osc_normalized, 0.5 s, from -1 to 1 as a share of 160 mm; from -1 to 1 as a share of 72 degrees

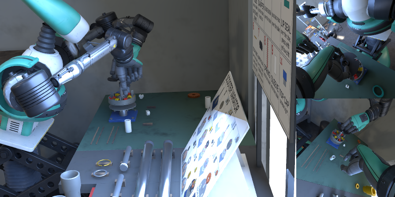R 412 -99 173, 0 1 -100, 9 100 1, 8, tips 15 30 124, 15 63 126, 7 44 74, -10 40 66, -22 39 60. L 362 103 156, -17 9 -98, 46 89 0, 12, tips 17 -28 106, 18 -65 108, 6 -45 63, -10 -43 56, -22 -42 51. Base. Camera 623 -1530 626, -9 94 -32, 99 7 -7

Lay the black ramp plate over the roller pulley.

[0.000, 0.000, 0.000, 0.000, 0.000, 0.000, 0.84, 0.000, 0.000, 0.000, 0.000, 0.000, 0.000, 0.000, 0.000, 0.000, 0.000, 0.000, 0.000, 0.000, 0.000, 0.000, 0.004, -0.008, -0.113, 0.017, 0.015, -0.012, 1.00, 0.000, 0.000, 0.000, 0.000, 0.000, 0.000, 0.000, 0.000, 0.000, 0.000, 0.000, 0.000, 0.000, 0.000, 0.000, 0.000, 0.000, 0.000]
